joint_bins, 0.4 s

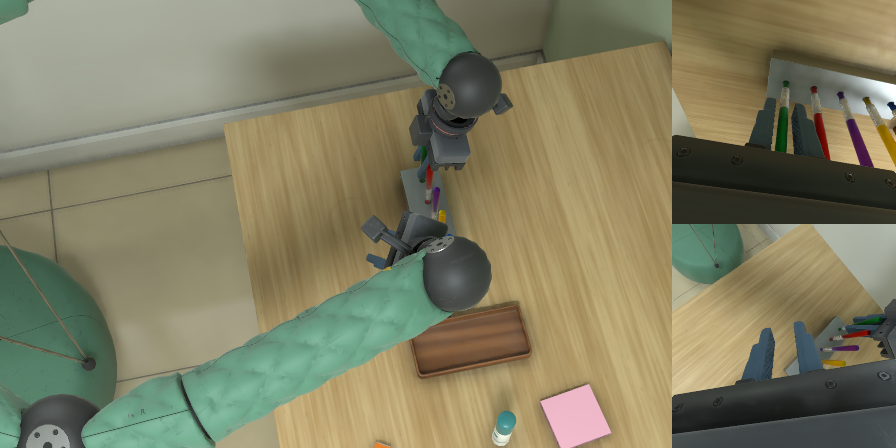R joints 85 -9 -75 49 -63 105 -131, 787 324 197, -61 23 -76, -14 91 38, 24. L joints 79 67 -79 92 99 -97 -115, 749 521 83, -20 -17 -96, 64 -77 0, 20. Torso joints 565. Camera 1092 -206 1576, -25 35 -90, 86 51 -4

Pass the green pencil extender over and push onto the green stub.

128 128 128 127 128 128 128 55 129 128 129 128 128 127 128 46 128
